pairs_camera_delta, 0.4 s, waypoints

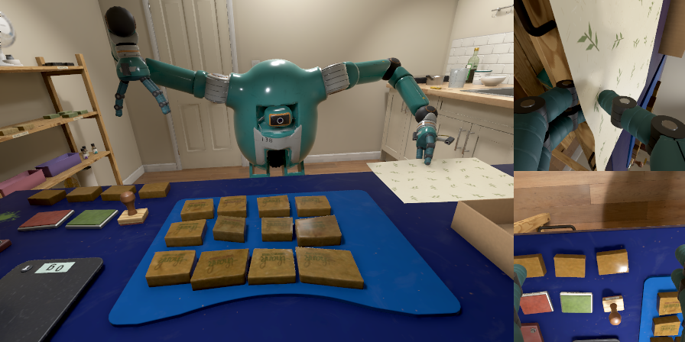R -352 -187 751, 6 92 39, 100 -6 -4, 126, tips 0 -75 146, 12 74 147, -12 74 147. L 565 -28 814, -34 79 -51, -20 -59 -78, 0, tips 0 8 146, 12 -8 146, -12 -8 146. Camera 1179, -6 -92 -39

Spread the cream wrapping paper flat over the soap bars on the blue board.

R: position x=+0 y=+0 z=+0 | L: thumb thumb_x=+0 thumb_y=-5 thumb_z=+0 index index_x=+0 index_y=+7 index_z=+0 middle middle_x=+0 middle_y=+7 middle_z=+0
